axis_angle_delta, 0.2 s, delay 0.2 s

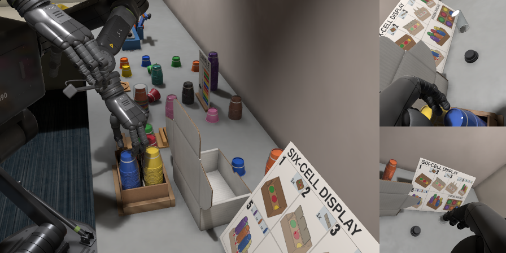R 464 -186 439, 0 0 -100, 100 0 0, 96, tips 15 -12 123, 21 106 124, 4 106 125, -13 107 122, -28 104 102. L 477 -50 183, 0 0 -100, -95 30 0, 38, tips 15 -18 125, 24 -70 126, 6 -70 126, -10 -42 56, -22 -42 51. Base. Camera 887 -739 745, -28 80 -54, 94 34 0

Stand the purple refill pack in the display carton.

right position: -0.1 0.1 0.0; rotation: -0.76 -0.65 -0.10 0.1
left position: -4.3 9.0 2.7; rotation: 0.00 -0.06 1.00 3.9; gripper: 6.7; thumb: 0.0 1.3 0.0; index: 0.0 -1.7 0.0; middle: 0.0 -1.8 0.0; ring: 0.0 0.1 0.8; little: 0.0 0.2 0.5
base: 0.0 0.0 0.0
